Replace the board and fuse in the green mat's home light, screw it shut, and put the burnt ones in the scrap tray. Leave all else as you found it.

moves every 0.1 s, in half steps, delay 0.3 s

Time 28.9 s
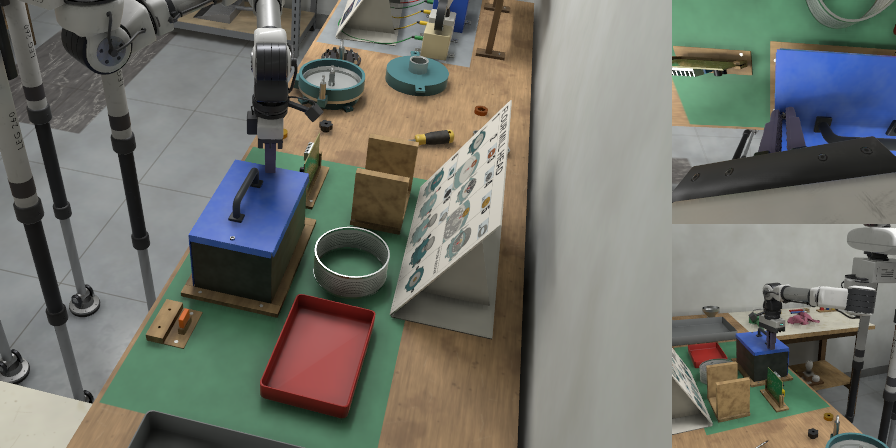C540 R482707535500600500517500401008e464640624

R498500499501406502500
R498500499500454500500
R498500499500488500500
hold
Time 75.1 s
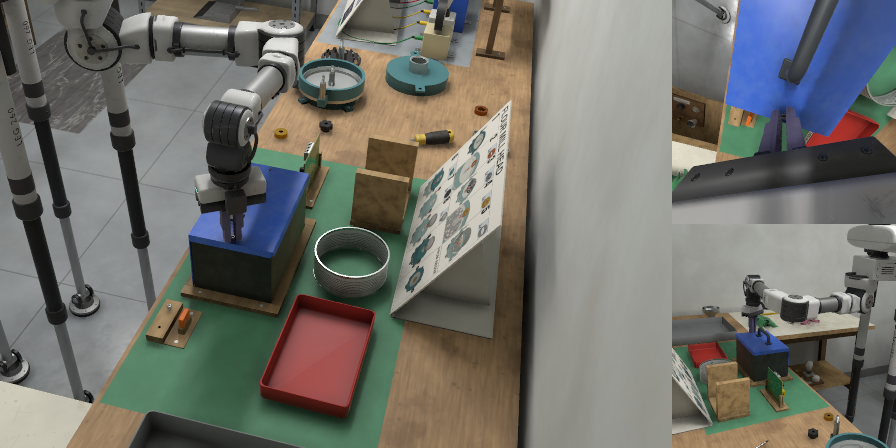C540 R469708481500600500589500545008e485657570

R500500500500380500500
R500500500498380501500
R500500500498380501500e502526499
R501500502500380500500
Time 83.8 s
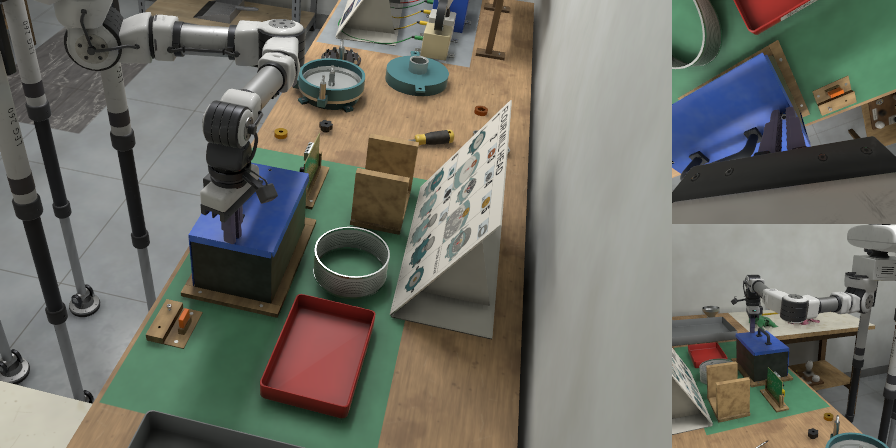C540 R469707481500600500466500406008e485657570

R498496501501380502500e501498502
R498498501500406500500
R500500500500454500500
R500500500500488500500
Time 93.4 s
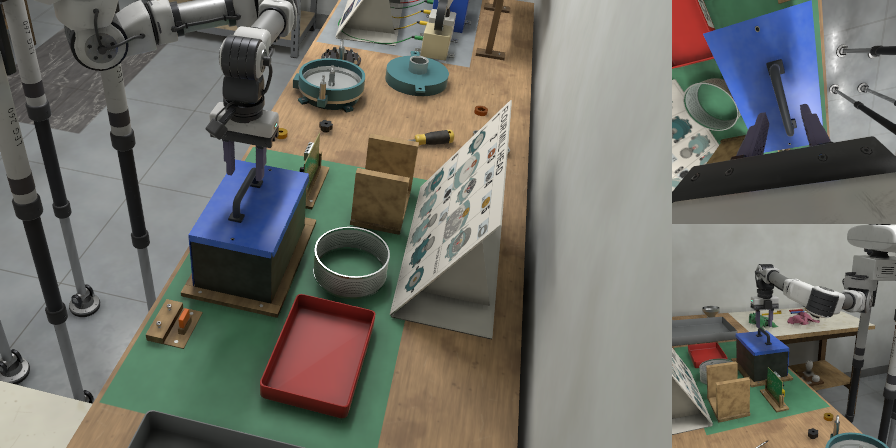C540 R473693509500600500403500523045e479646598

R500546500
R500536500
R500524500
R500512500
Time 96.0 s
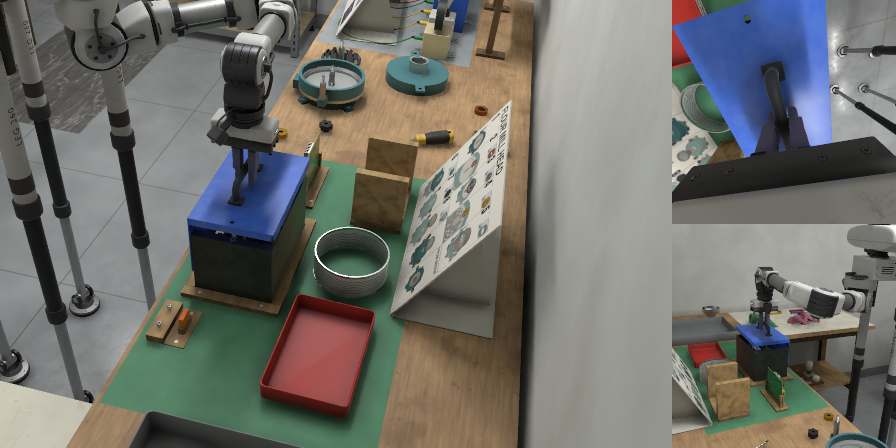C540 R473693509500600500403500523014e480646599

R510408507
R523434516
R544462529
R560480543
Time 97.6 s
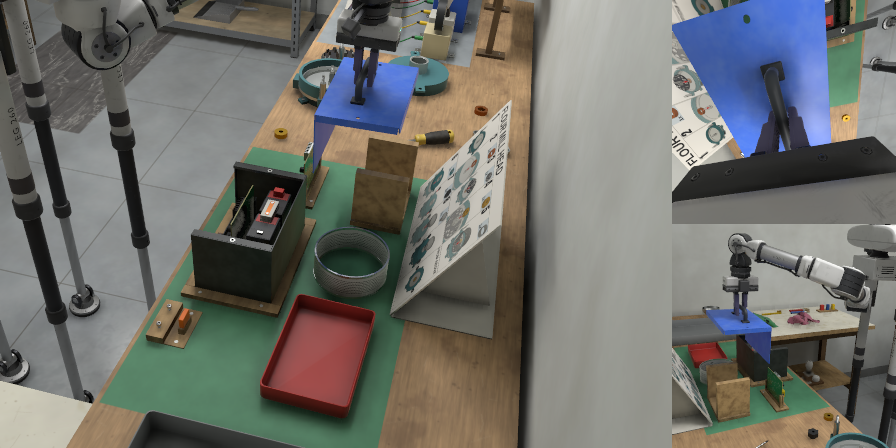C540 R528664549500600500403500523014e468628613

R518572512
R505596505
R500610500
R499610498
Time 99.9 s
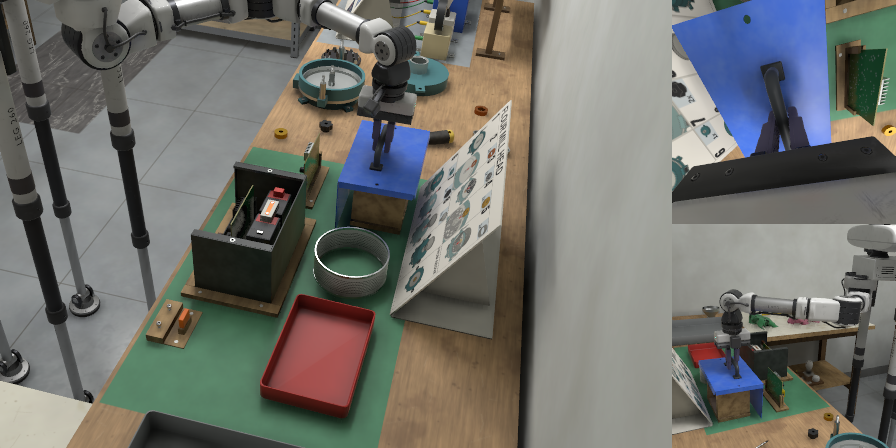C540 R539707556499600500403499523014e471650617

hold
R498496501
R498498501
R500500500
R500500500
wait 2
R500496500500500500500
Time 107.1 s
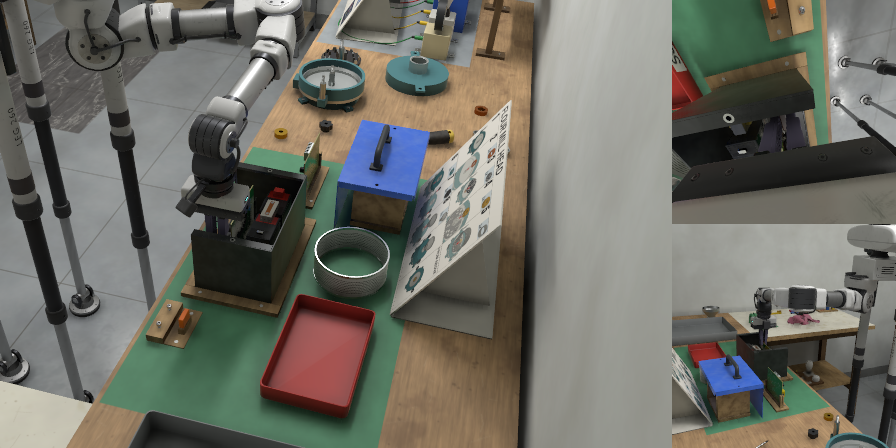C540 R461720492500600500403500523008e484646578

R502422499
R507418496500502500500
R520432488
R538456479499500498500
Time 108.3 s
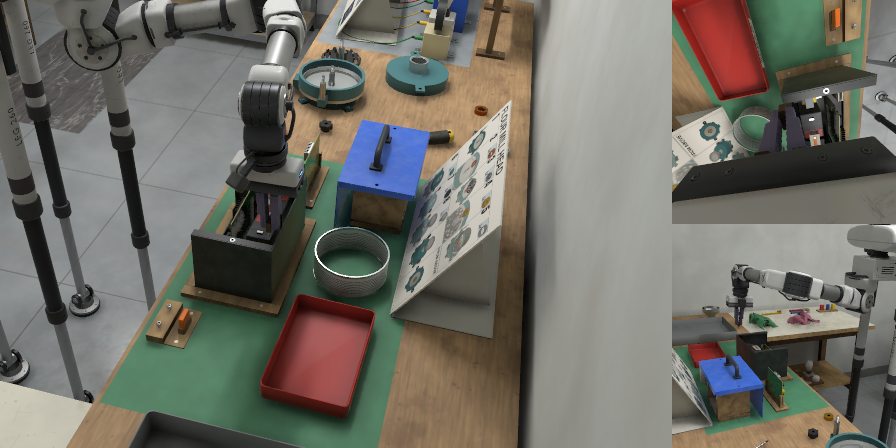C540 R489696476506600499403506524008e483636570

R584540453497502490500
R568556462496500493500
R549576474
R532586482499500496500
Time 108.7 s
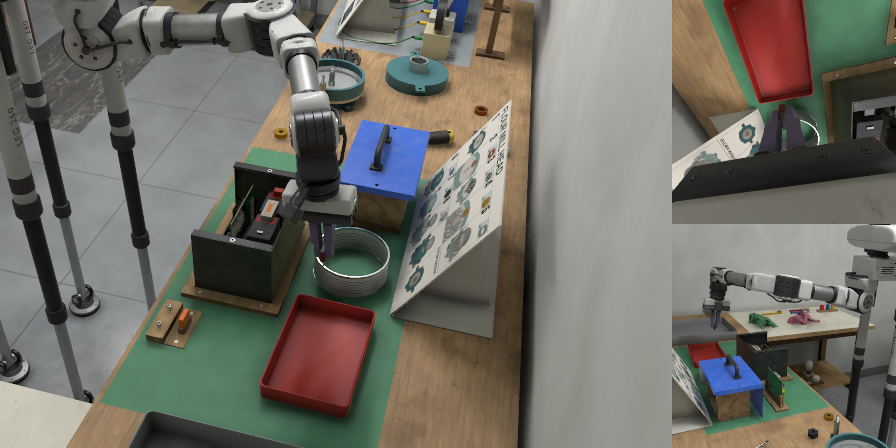C540 R512701464513599497404513525008e482640555

R518580491
R507562496
R499534498
hold
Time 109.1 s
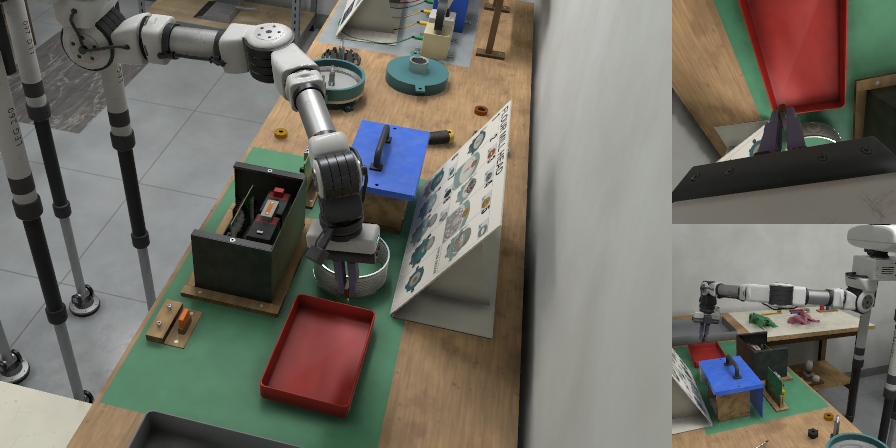C540 R521717459515599496404515525008e482649547

hold
hold
hold
R497526497
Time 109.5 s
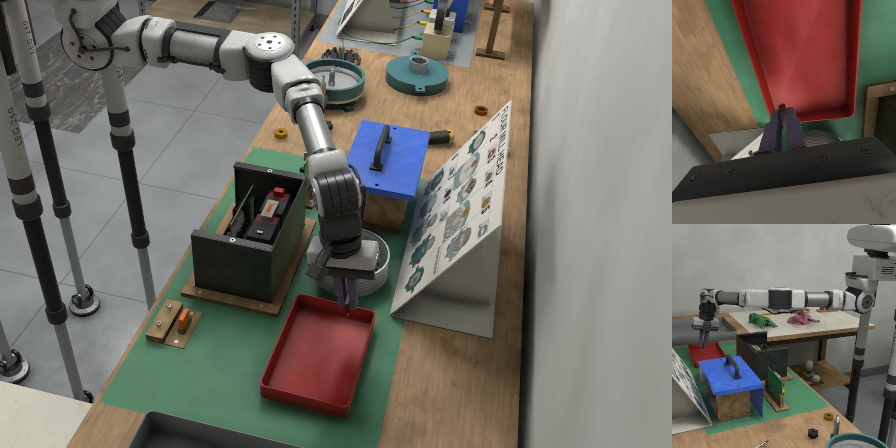C540 R521723458515599496404516525008e482654546

R493552491
R493558490
R495548491
R496534495
R499524498
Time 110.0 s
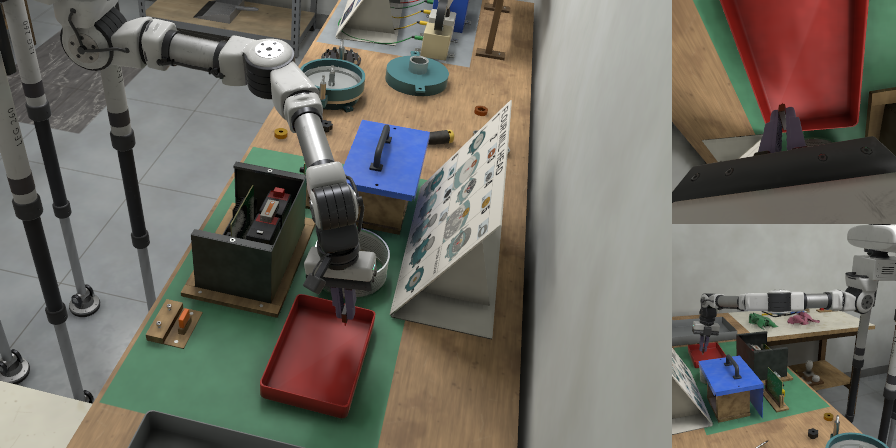C540 R520730457515599496404516525008e482656544

R500512500
hold
hold
hold
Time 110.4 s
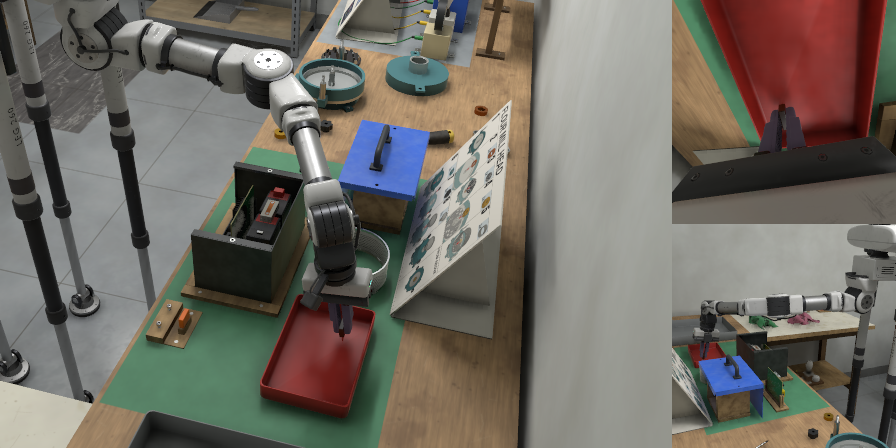C540 R520737456515599496404516525008e481661543

R502500499501500502528
hold
R500500500500500500500
hold
hold
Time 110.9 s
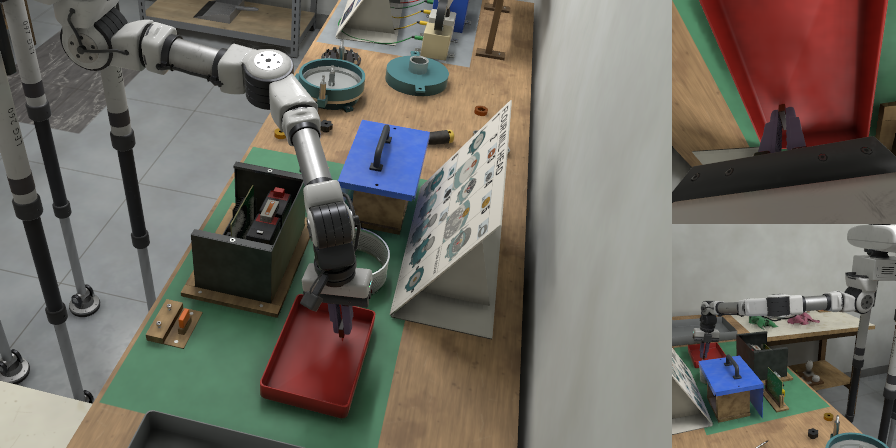C540 R520737456515599496404515525008e481661542

hold
R500496500
R498474501
R496448501
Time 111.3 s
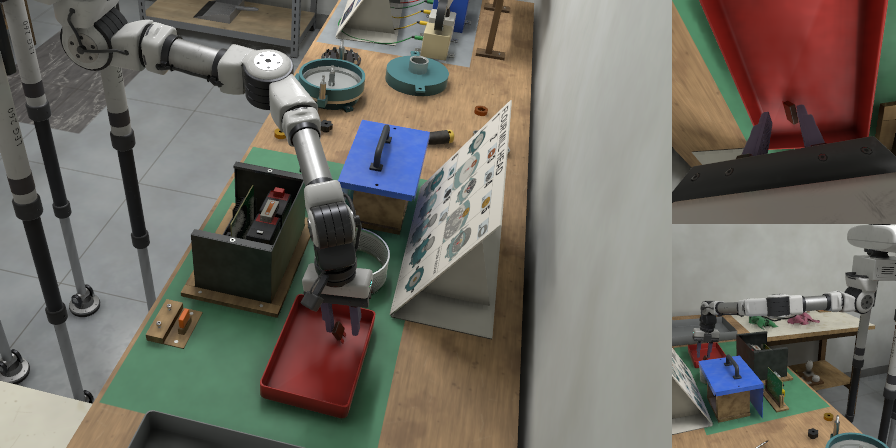C540 R520737456515599496404515525036e481661542

R494428502
R492418502
R494410502501500502500
R493410504501500504500
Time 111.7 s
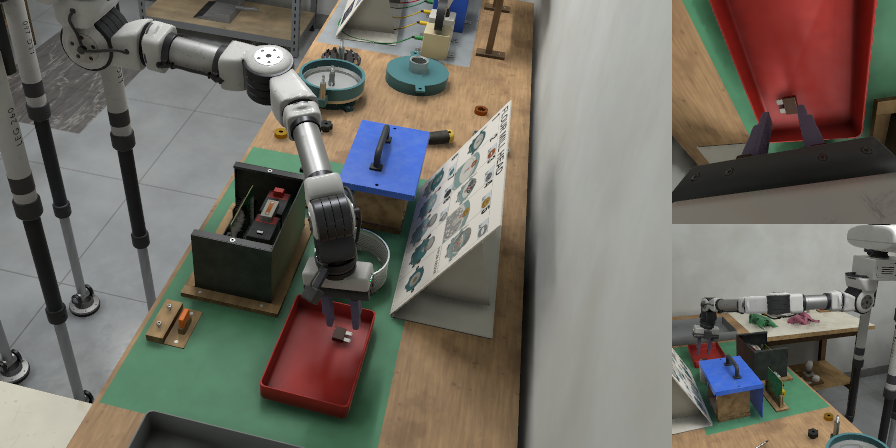C540 R520731456515599496404516525036e481658543

R489424512501500504500
R479444523501500504500
R467466538501500504500
R453482555501500504500
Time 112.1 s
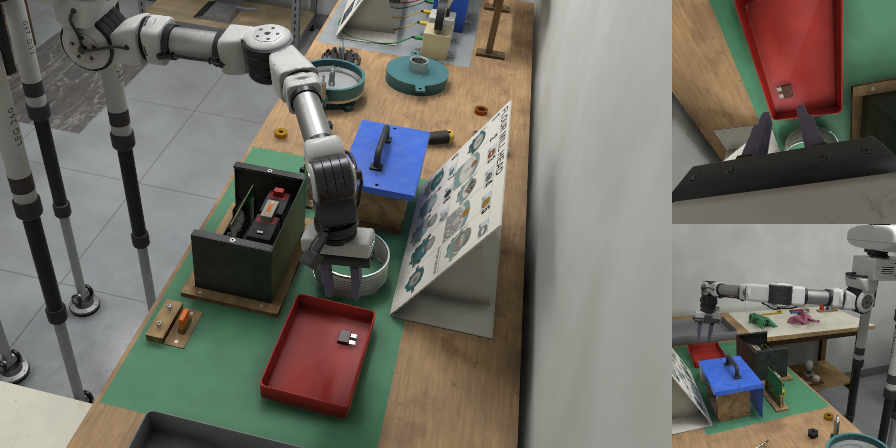C540 R518713457514599496404515525036e481648545

R438492574502500506500e512492584
R425498588502498508500
R419502596502498508500
R418502598502500508500
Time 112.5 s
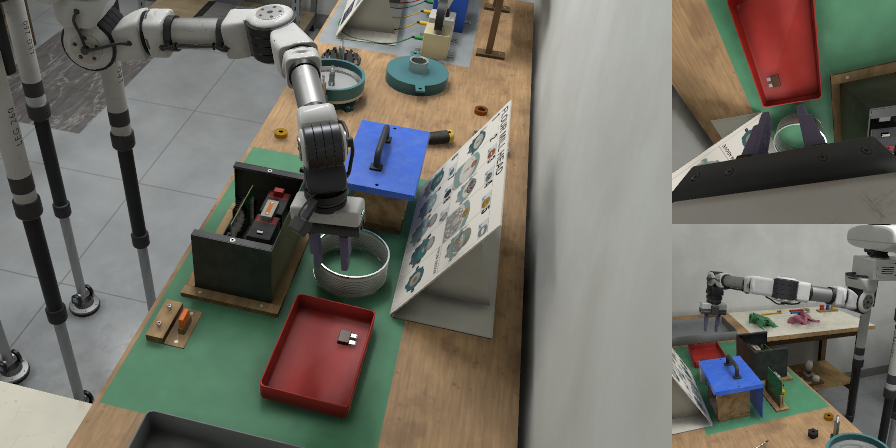C540 R512704465512599496404512525036e483642555

R418500598504500507500
R420500598505498509500
R420500598503498510500
R421500595502500508500
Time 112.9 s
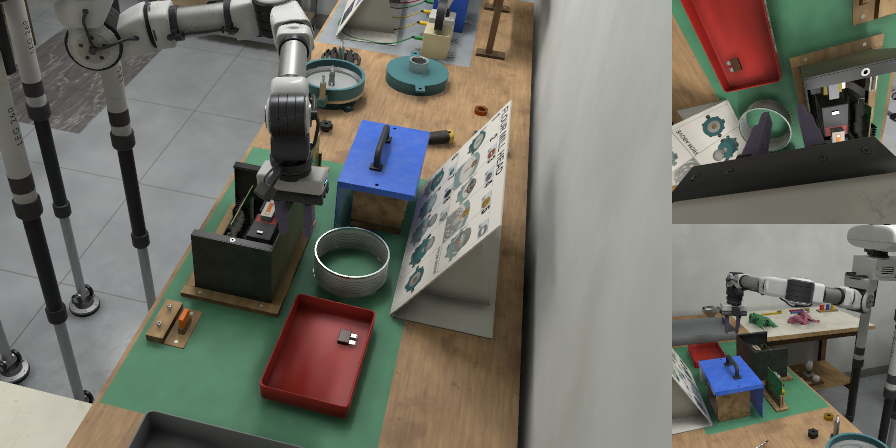C540 R495703484508600497403508524036e483640577

R430500582502500506500
R442502566502498506500
R461512545502498506500
R479518527
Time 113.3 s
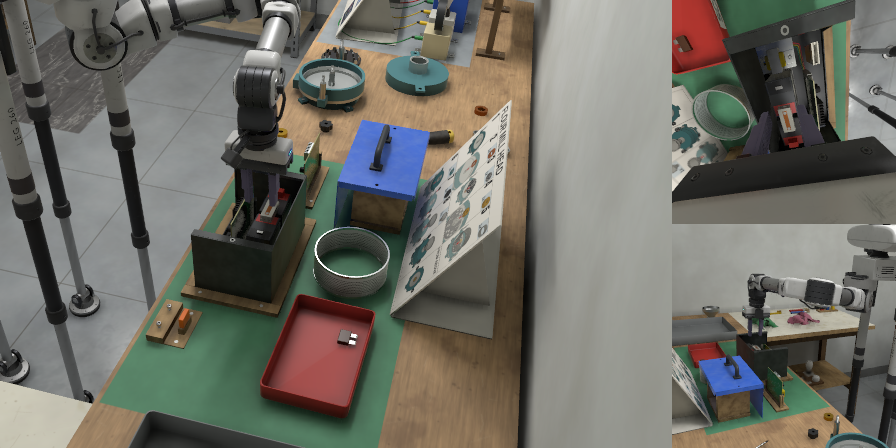C540 R478703505503600499403503524036e479638597

R491514511
hold
hold
hold
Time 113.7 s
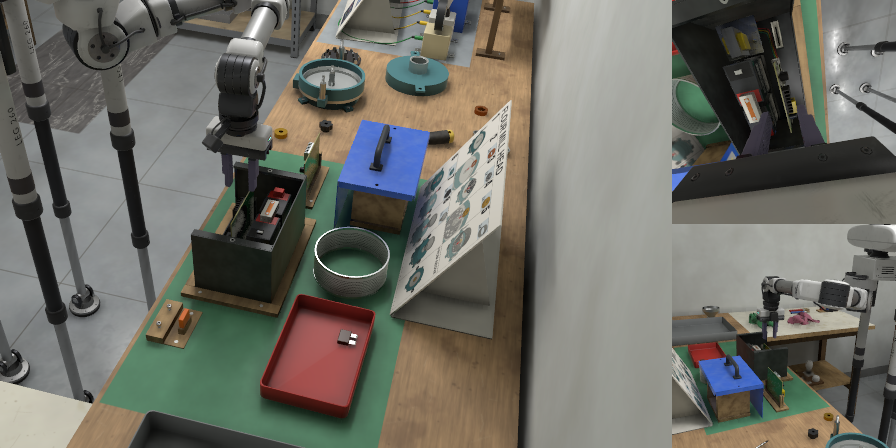C540 R469705516500600499403500523036e475639607

hold
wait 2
R500526500
R498550501
R498562501
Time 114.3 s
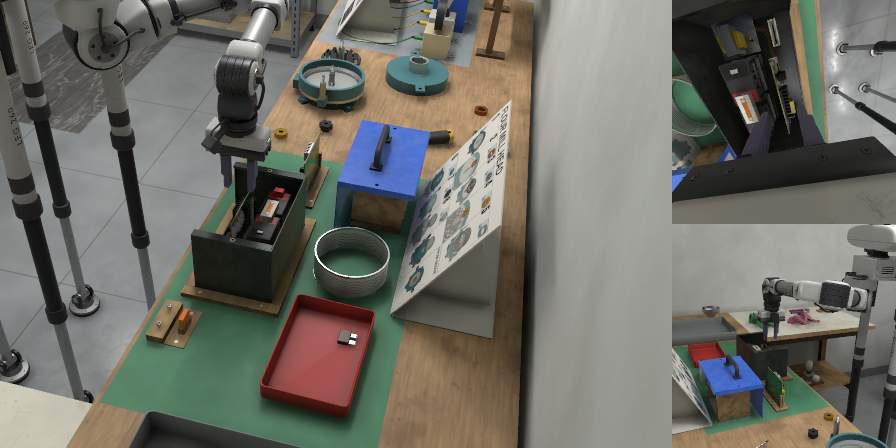C540 R469705516500600500403500523036e475639607

R500560500
R500548500
R500534500
R500518500
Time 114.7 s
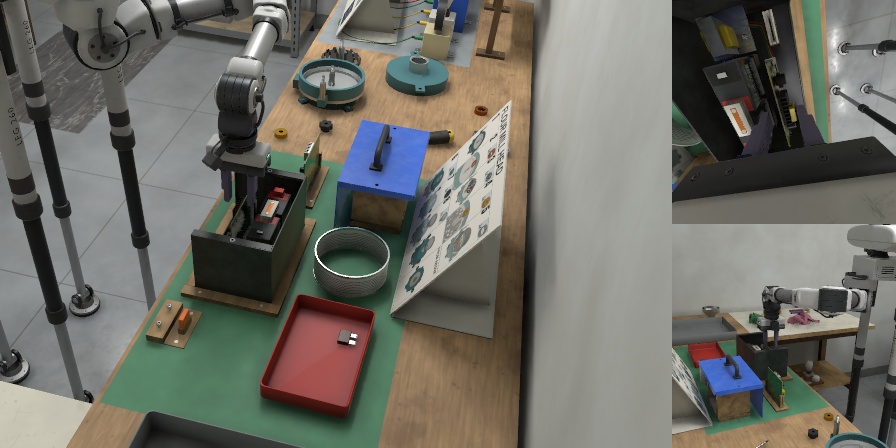C540 R469716516500600500403500523036e476643606

hold
hold
R500498500500500500464
hold
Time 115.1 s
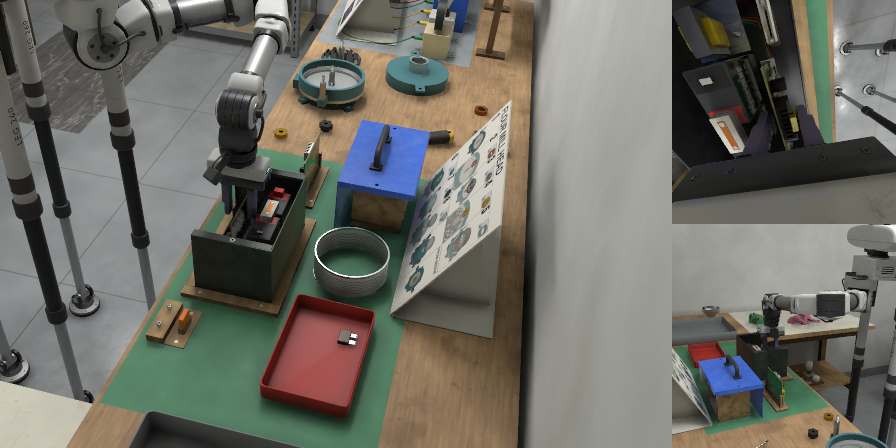C540 R469722516500600500403500523036e477647605

hold
hold
hold
hold
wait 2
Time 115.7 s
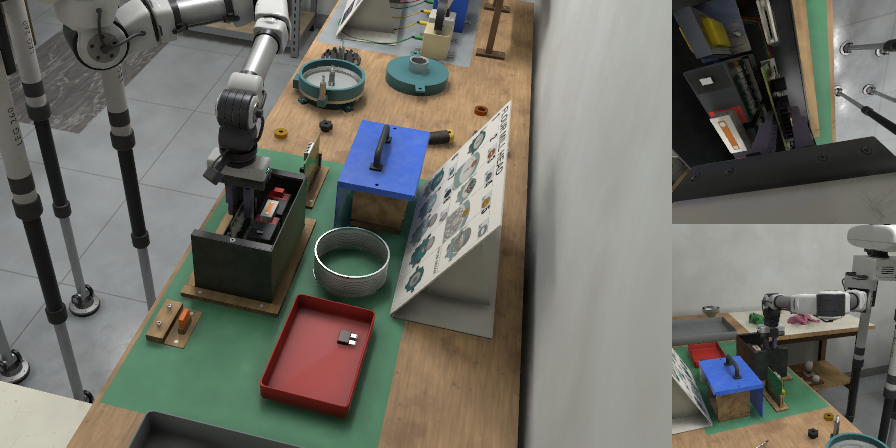C540 R469722516500600500403500523014e477647605

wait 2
R500488500
R500472500e497492505
R500452500e495482505
R501432502e492470502
R500408500
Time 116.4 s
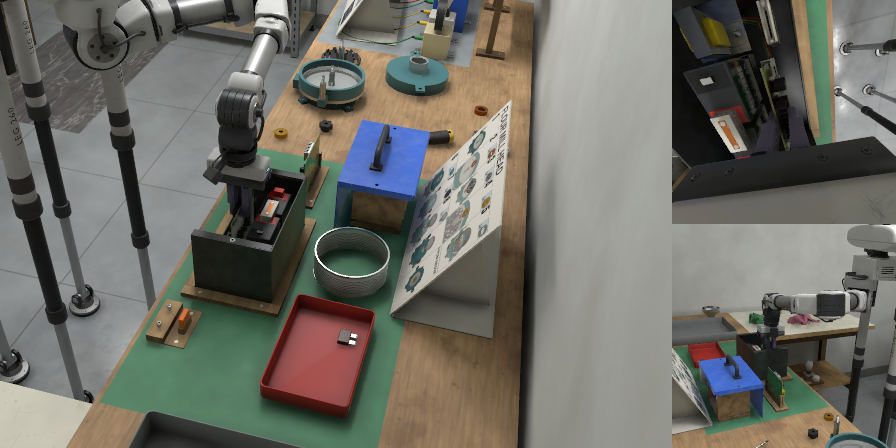C540 R469721516500600500403500523014e477646605

R500390500
R499386498
R501398496
R508422483501500498500
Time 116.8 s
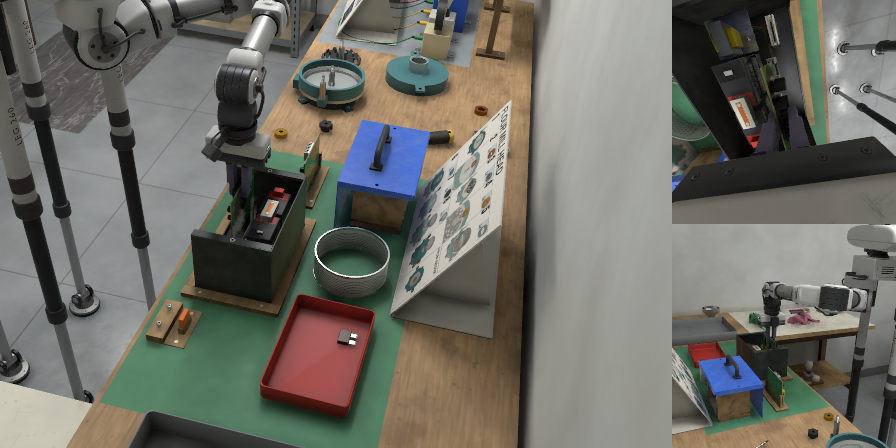C540 R469707516500600500403500523014e475640607

R516446468501502496500
R528472444497502490500
R539490424495500483500
R550502405493500477500
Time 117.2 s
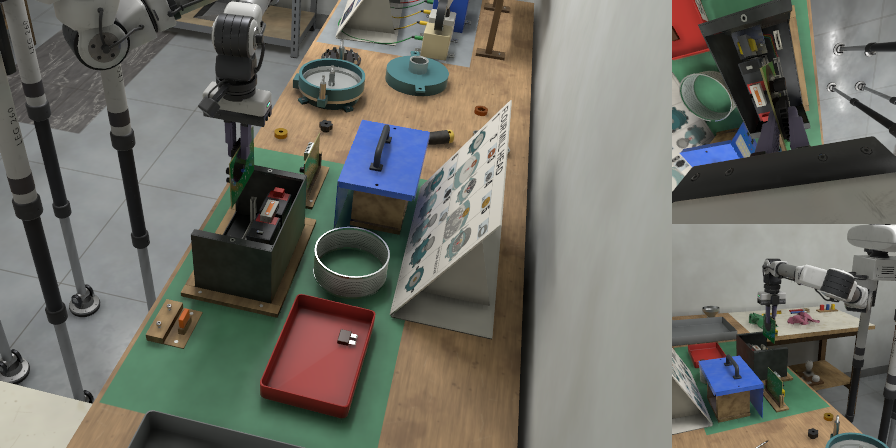C540 R470685515501600500403501523014e473630605

R557504388492502473500e528508402
R562504380492502471500e530526394
R561506379492500471500e518516395
R562506380491500469500e506502396
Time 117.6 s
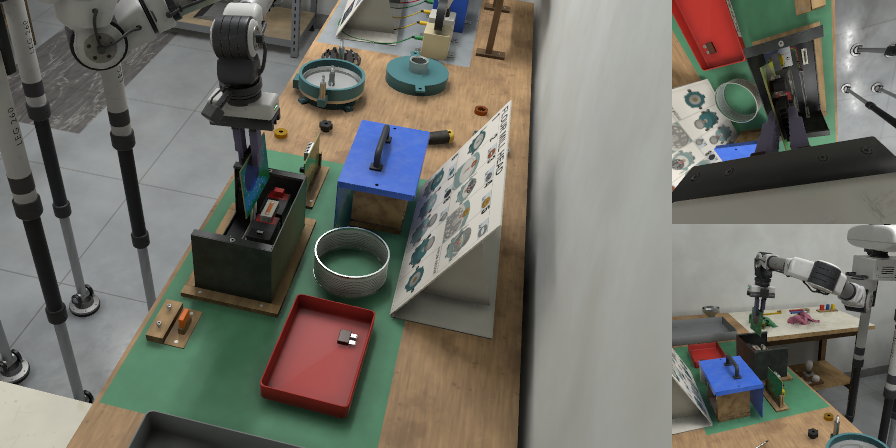C540 R477682500512599497404512523014e476626592

R562504381491502469500
R560506383492502471500
R557510388492502471500
R551522400492502473500
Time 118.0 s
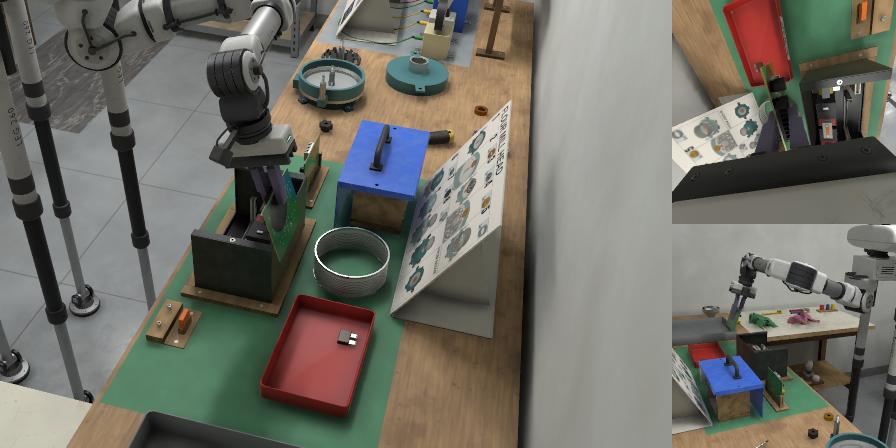C540 R490683474531595493408532523014e480629569

R543536417493500477500
R535554434496500485500
R526570451
R516588468
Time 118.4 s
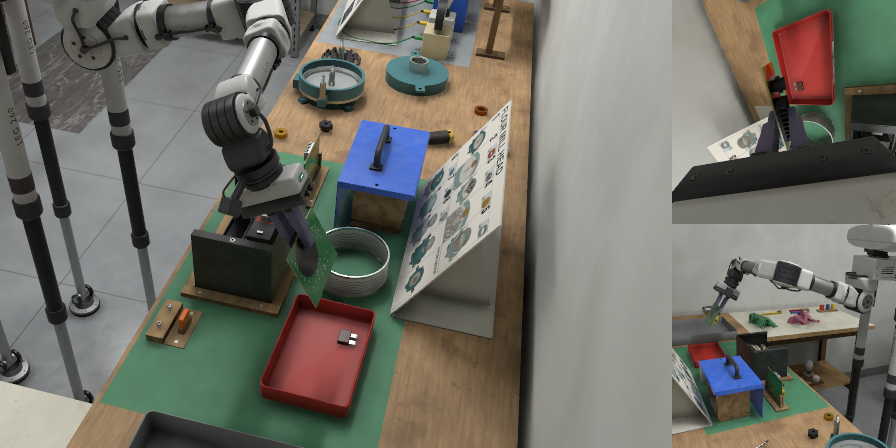C540 R502686450549586488417551522014e478630548

R510596483
R504584493
R502562499
R498532501
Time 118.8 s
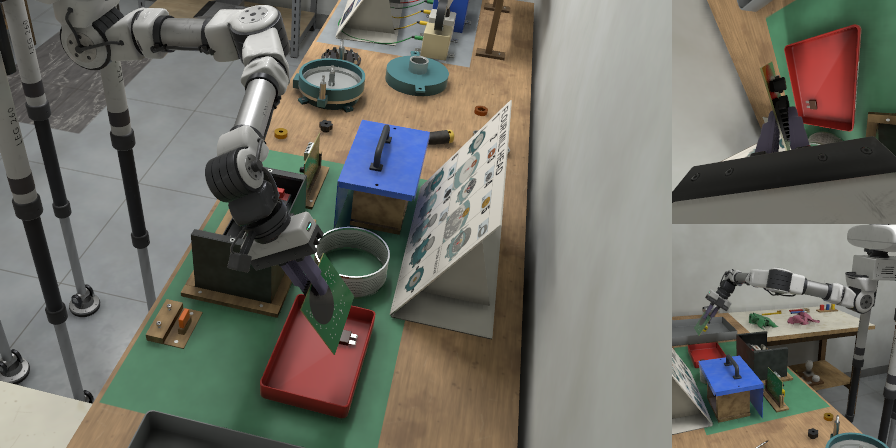C540 R508700439555583486420556521014e477639537

R498512501499500498500
R500500500
hold
hold
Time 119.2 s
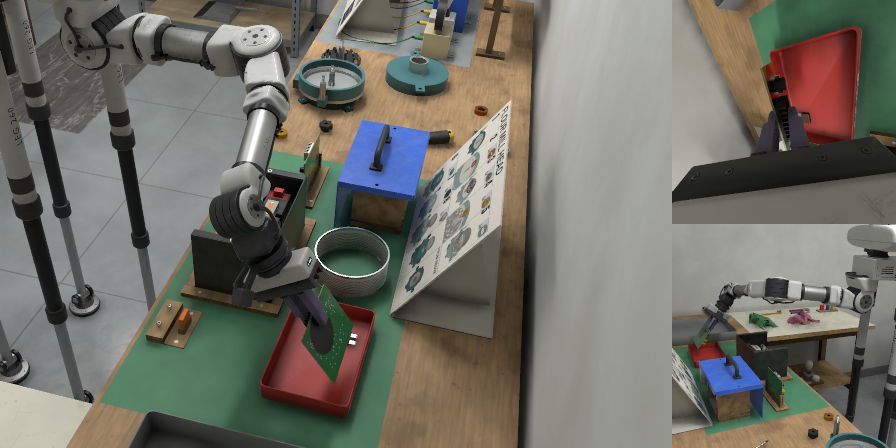C540 R508714438555582486420557521014e478646536

hold
R502526499
R504550499500502500500
R503558497
R504548499
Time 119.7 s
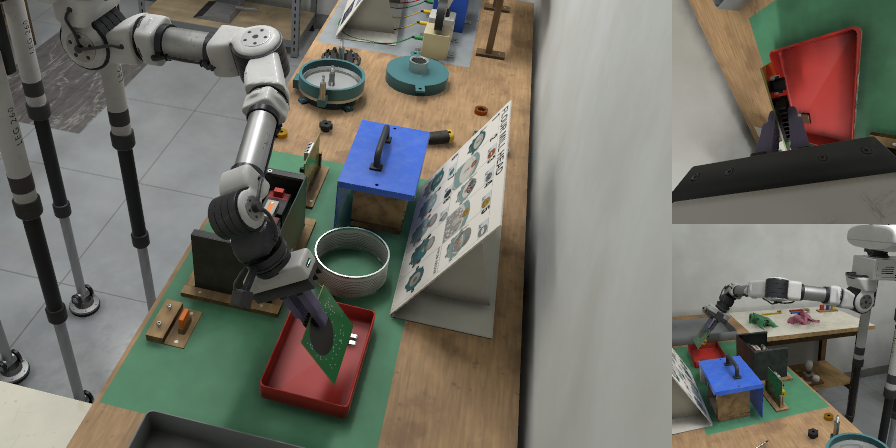C540 R508714438556582486421557521014e478646536

R500534500
R500522500
R500510500
hold
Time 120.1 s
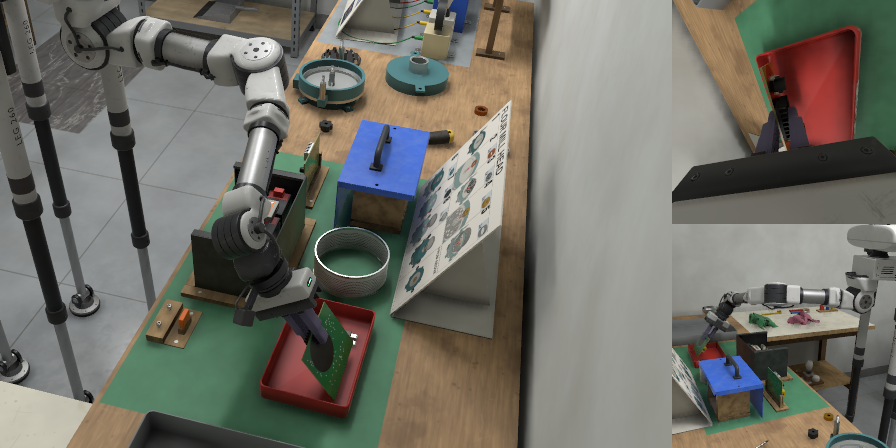C540 R509724438555582485421557521014e478652534

hold
hold
R500500500498500501540
R500500500498500501540
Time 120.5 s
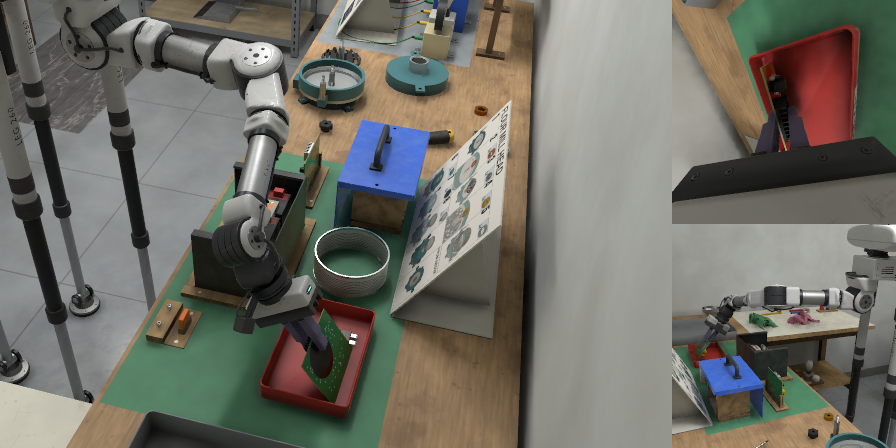C540 R509728438555582485421557522014e478654534

R500500500500500500540
R500498500500500500540
R500500500500500500540
R500500500500500500540
R500500500500500500536
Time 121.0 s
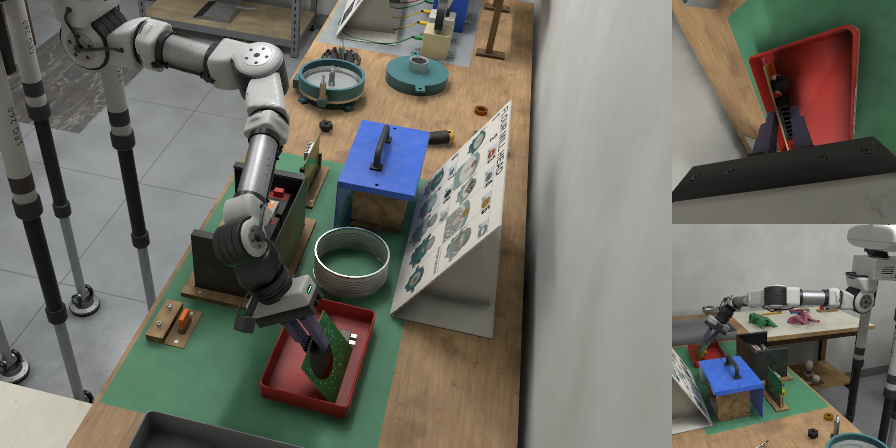C540 R509728438555582485421557521026e478654534

hold
hold
hold
R490488503
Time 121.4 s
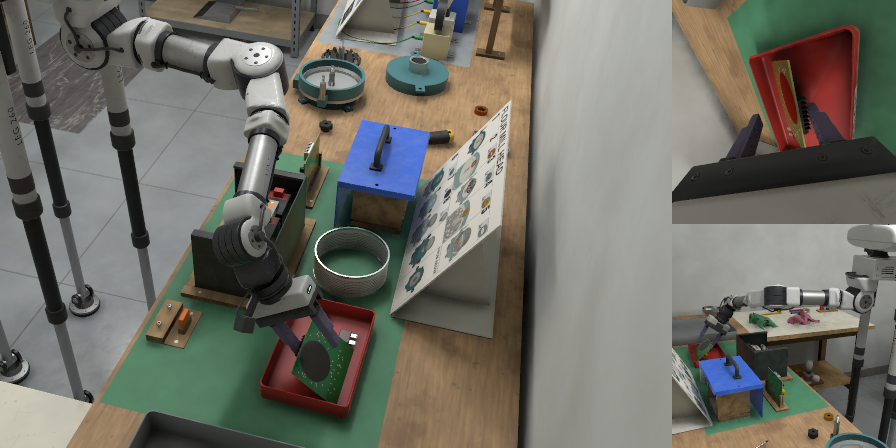C540 R509728438555582485421557521071e478654534

R473468508
R460448512
R450436514
R448430515502500501500
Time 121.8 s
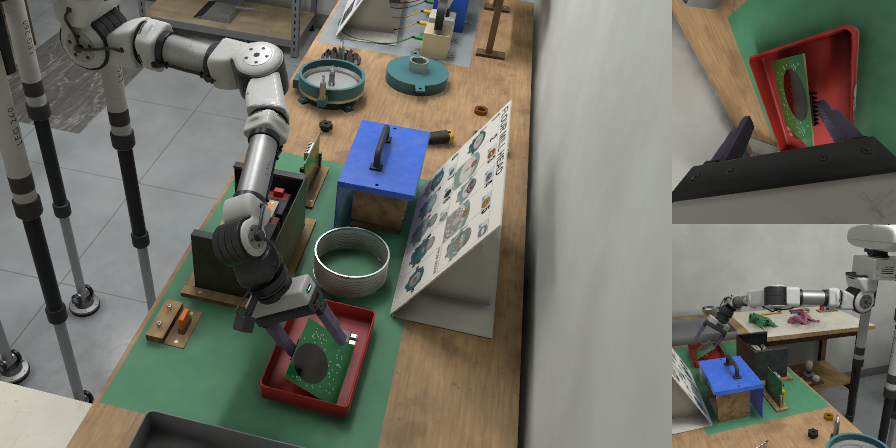C540 R508727438555582485421557521090e478653535

R450428514504500507500
R460436522503500510460
R473452537503500510460
R490474559503498510460
